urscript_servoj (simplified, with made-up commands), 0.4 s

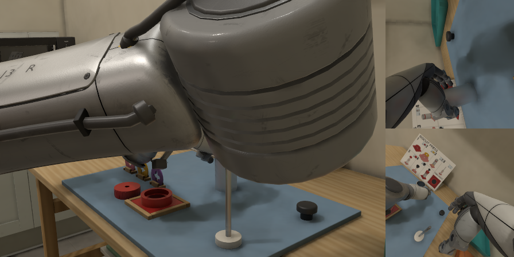R joints 78 75 -39 109 -97 90 -139, 561 -234 274, -1 0 -100, 98 18 -1, 84, tips 10 1 133, 25 101 135, 7 101 135, -11 102 132. L joints 81 28 -84 103 21 -86 33, 710 -22 83, 59 55 -59, -67 75 4, 55, tips 13 -15 134, 25 -84 135, 6 -87 135, -11 -86 132. Torso joints 577. Camera 158 -695 365, 55 80 -23, 82 -57 -2
right: servoj([1.3588, 1.3019, -0.6845, 1.8957, -1.6919, 1.5635, -2.4217])
right: rq_move(47)
right: set_thumb([0.010, 0.001, 0.133])
right: set_index([0.025, 0.101, 0.135])
right: set_middle([0.007, 0.101, 0.135])
right: set_ring([-0.011, 0.102, 0.132])
left: servoj([1.4072, 0.4836, -1.4734, 1.7994, 0.3594, -1.4934, 0.5684])
left: rq_move(121)
left: set_thumb([0.013, -0.015, 0.134])
left: set_index([0.025, -0.084, 0.135])
left: set_middle([0.006, -0.087, 0.135])
left: set_ring([-0.011, -0.086, 0.132])
set_torso([0.577])

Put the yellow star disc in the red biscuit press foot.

right: set_index([0.025, 0.102, 0.135])
right: set_middle([0.007, 0.102, 0.135])
right: set_ring([-0.011, 0.102, 0.131])
left: servoj([1.4684, 0.4546, -1.4458, 1.8456, 0.4235, -1.5779, 0.5784])
left: rq_move(74)
left: set_thumb([0.012, -0.006, 0.134])
left: set_index([0.025, -0.095, 0.135])
left: set_middle([0.006, -0.096, 0.135])
left: set_ring([-0.011, -0.096, 0.131])
